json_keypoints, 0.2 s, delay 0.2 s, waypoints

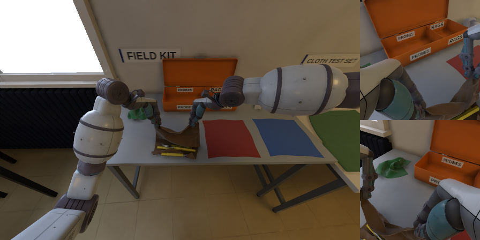R 641 -60 984, -25 37 -90, 96 22 -18, 0, tips 18 50 153, 27 64 155, 5 62 155. L 636 109 987, -26 -36 -90, -96 22 19, 0, tips 16 -48 154, 26 -61 154, 5 -62 155. Base. Head 0 45. Camera 196 1 1447, 71 0 -71, 0 -100 0
{"right": {"points": [671.3, -104.3, 1091.3, 631.2, -62.7, 985.7, 650.4, -58.3, 982.0], "thumb": [18.1, 50.4, 153.4], "index": [27.3, 63.6, 155.0], "middle": [5.4, 62.5, 155.4]}, "left": {"points": [667.2, 152.7, 1094.8, 626.7, 111.7, 989.1, 645.8, 107.2, 985.4], "thumb": [15.7, -48.2, 153.6], "index": [25.9, -61.4, 154.2], "middle": [5.0, -62.3, 155.5]}, "base": [0.0, 0.0, 0.000], "head": [0.001, 0.786]}

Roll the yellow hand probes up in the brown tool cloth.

{"right": {"points": [754.3, -104.7, 1061.7, 691.9, -62.5, 967.8, 709.7, -58.2, 959.9], "thumb": [24.3, 76.3, 142.9], "index": [29.0, 44.3, 147.5], "middle": [6.8, 53.6, 151.0]}, "left": {"points": [749.6, 153.4, 1065.4, 687.3, 111.7, 971.1, 705.2, 107.3, 963.4], "thumb": [23.8, -76.3, 143.1], "index": [28.1, -44.7, 147.2], "middle": [6.5, -52.1, 149.9]}, "base": [0.3, -0.1, 0.000]}
